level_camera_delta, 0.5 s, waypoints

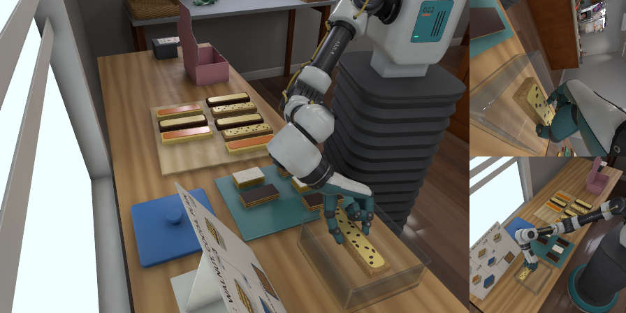R 234 530 447, 20 81 -54, 94 0 35, 29, tips 15 15 124, 15 75 125, 6 44 68, -10 41 60, -22 40 54. Base. Camera 647, 0 60 80, 100 1 0

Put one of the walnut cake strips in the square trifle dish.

R498581502500500500485t500504500i500496499m500500501r500500500l500500500 B500500500
